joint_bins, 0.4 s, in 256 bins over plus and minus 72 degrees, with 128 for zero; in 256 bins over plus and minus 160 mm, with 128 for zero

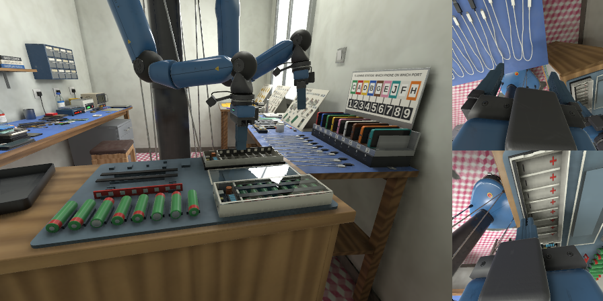R joints -37 13 83 0 -96 -35, 432 47 909, 0 0 -100, 95 -32 0, 3. L joints 26 -6 123 0 -109 15, 379 360 1007, 13 6 -99, 65 -76 4, 94. Torso joints 816. Base. Camera 926 -296 1102, -81 48 -33, 51 86 1

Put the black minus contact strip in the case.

128 129 127 128 128 128 34 128 128 128 128 128 128 255 128 128 128 128
